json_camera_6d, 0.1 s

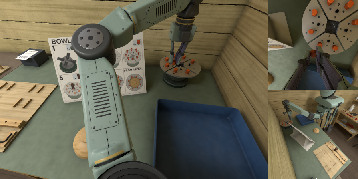R 185 -139 560, 0 71 70, 100 -2 3, 15. Base. Head -2 45. Camera 1330, 0 -71 -71
{"arm": {"position": [0.185, -0.139, 0.560], "rotation": [-0.031, -0.700, 0.714, 1.000, -0.019, 0.025], "gripper": 0.015}, "base": [0.000, 0.000, 0.000], "head": [-0.035, 0.785]}

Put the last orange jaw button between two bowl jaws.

{"arm": {"position": [0.245, -0.147, 0.576], "rotation": [-0.030, -0.708, 0.706, 1.000, -0.021, 0.021], "gripper": 0.008}, "base": [0.000, 0.000, 0.000], "head": [-0.037, 0.786]}
